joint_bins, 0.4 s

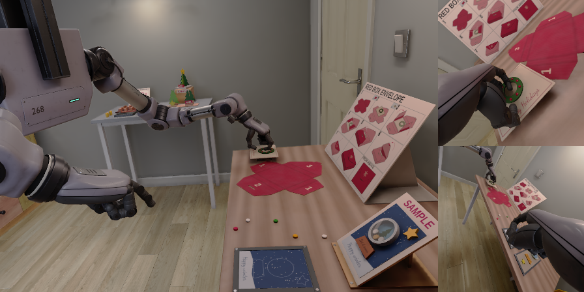R joints 15 44 126 79 -85 -22, 459 -270 185, 8 15 -99, 50 85 17, 0, tips 33 78 95, 26 110 121, 5 40 64, -11 38 59, -27 36 55. L joints 8 42 93 42 -64 2, 522 512 26, 0 0 -100, -100 1 0, 17, tips 16 -24 109, 23 -69 110, 5 -44 74, -11 -40 66, -27 -38 60. Torso joints 490. Base. Camera 782 -606 456, -35 88 -33, 94 33 -10

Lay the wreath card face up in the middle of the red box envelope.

128 128 128 128 128 128 0 128 128 128 128 128 128 128 128 128 128 128 128 128 128 128 128 126 125 127 130 126 46 128 128 128 128 128 128 128 128 128 128 128 128 128 128 128 128 128 128 128
